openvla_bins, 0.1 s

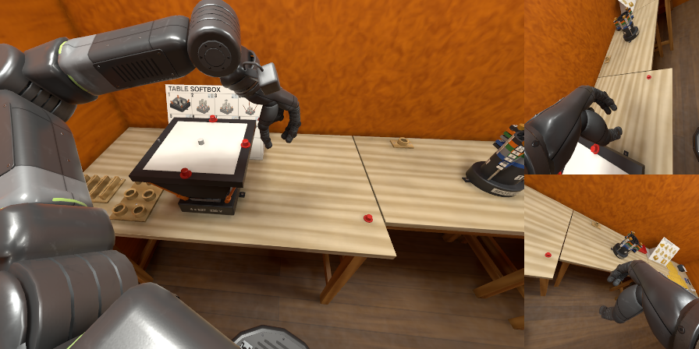R 484 97 252, 2 70 71, 51 -62 60, 50, tips 15 14 125, 24 79 125, 6 79 125, -10 40 66, -21 39 60. L 35 -77 445, 1 71 70, -83 40 -38, 33, tips 15 -23 124, 24 -71 125, 6 -71 125, -10 -40 66, -21 -39 59. Base. Head 30 43. Camera 1396, -2 -71 -71

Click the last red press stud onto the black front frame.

128 128 128 128 128 128 133 128 128 128 128 128 128 128 128 128 128 128 128 128 128 128 147 134 135 128 125 125 88 128 128 128 128 128 128 128 128 128 128 128 128 128 128 128 128 128 128 128 128
